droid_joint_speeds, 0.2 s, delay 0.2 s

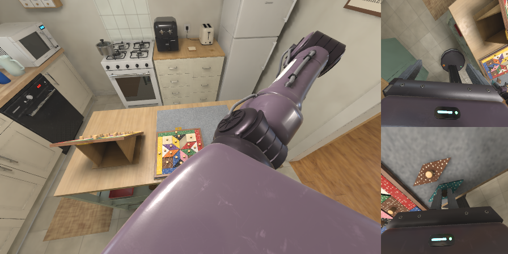R joints 38 108 -115 130 -15 -25 -12, 98 -389 35, 0 0 -100, -98 -18 0, 13. L joints 147 27 -137 90 -78 48 137, 510 222 452, 0 0 -100, 0 -100 0, 110. Torso joints 915. Base. Head -57 52. Camera 95 -65 718, 33 -51 -79, -84 -54 0

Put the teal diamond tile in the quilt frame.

[-0.02, 0.32, 0.16, 0.25, -0.18, 0.04, -0.02, 0.93, 0.01, 0.02, 0.00, 0.02, 0.00, -0.01, 0.00, 0.00, 0.001, 0.000, 0.000, 0.00, 0.00, 0.00]
